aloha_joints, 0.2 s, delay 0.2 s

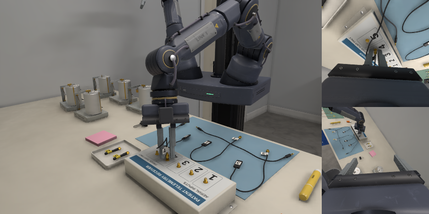R joints -20 -24 -8 107 0 52 121, 388 -205 470, 68 43 -59, 71 -58 40, 110. L joints 0 66 4 50 -43 58 63, 699 230 60, 22 20 -96, -68 73 0, 14. Torso joints 521. Camera 1085 552 346, -72 -62 -32, -65 76 -4
[0.005, 1.154, 0.076, 0.877, -0.748, 1.006, 1.106, 0.13, -0.354, -0.416, -0.136, 1.860, 0.005, 0.906, 2.119, 1.00, 0.521]

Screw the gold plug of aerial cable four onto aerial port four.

[-0.014, 1.205, 0.052, 0.768, -0.694, 1.111, 1.236, 0.09, -0.354, -0.417, -0.137, 1.860, 0.006, 0.907, 2.118, 1.00, 0.521]
